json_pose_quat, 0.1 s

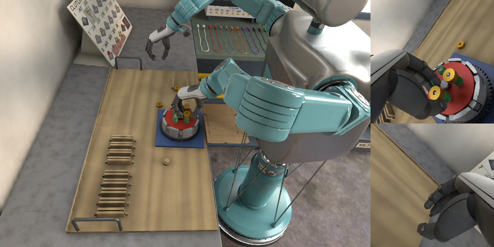R 536 -270 970, 0 0 -100, 100 1 0, 26, tips 15 26 125, 24 68 125, 6 67 125. L 429 61 962, 1 1 -100, -94 35 0, 25, tips 15 -27 124, 24 -67 126, 6 -66 125. Base. Camera 508 676 1552, -8 -69 -72, -100 4 8
{"right": {"position": [0.536, -0.270, 0.970], "rotation": [0.001, -0.705, -0.709, 0.000], "gripper": 0.026, "thumb": [0.015, 0.026, 0.125], "index": [0.024, 0.068, 0.125], "middle": [0.006, 0.067, 0.125]}, "left": {"position": [0.429, 0.061, 0.962], "rotation": [0.005, -0.571, 0.821, 0.003], "gripper": 0.025, "thumb": [0.015, -0.027, 0.124], "index": [0.024, -0.067, 0.126], "middle": [0.006, -0.066, 0.125]}, "base": [0.000, 0.000, 0.000]}

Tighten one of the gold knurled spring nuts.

{"right": {"position": [0.537, -0.270, 0.969], "thumb": [0.014, 0.027, 0.125], "middle": [0.006, 0.068, 0.125]}, "left": {"position": [0.430, 0.062, 0.961], "rotation": [0.010, -0.744, 0.668, 0.001], "gripper": 0.026, "thumb": [0.015, -0.026, 0.125], "index": [0.024, -0.068, 0.126], "middle": [0.006, -0.067, 0.125]}}
